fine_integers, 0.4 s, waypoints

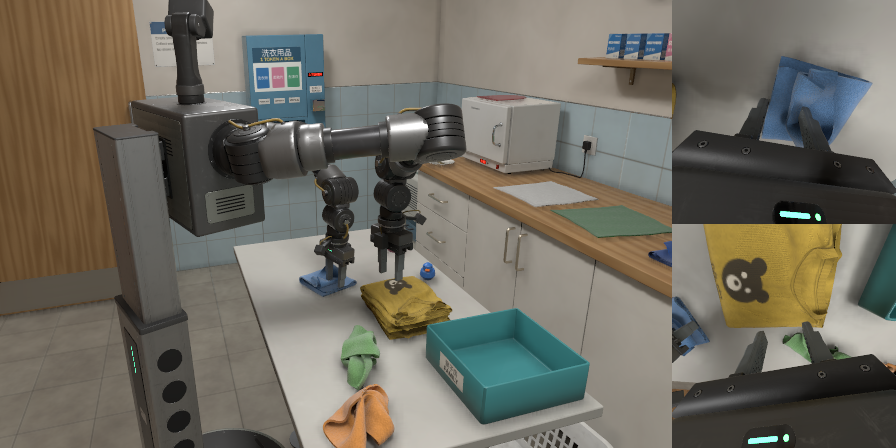R 414 -309 952, 0 0 -100, 0 -100 0, 50. L 419 -57 834, 0 10 -100, -7 99 10, 44. Base. Camera -433 -1229 1533, 56 76 -34, 80 -60 -2
41370,-30931,95197,-31405,-23,33,4980,41882,-5699,83376,1112,-31354,-1524,4435,0,0,0

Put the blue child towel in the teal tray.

41388,-30924,95201,-31410,-25,35,4980,42082,-9514,83736,1086,-31233,2651,4432,1,0,-5
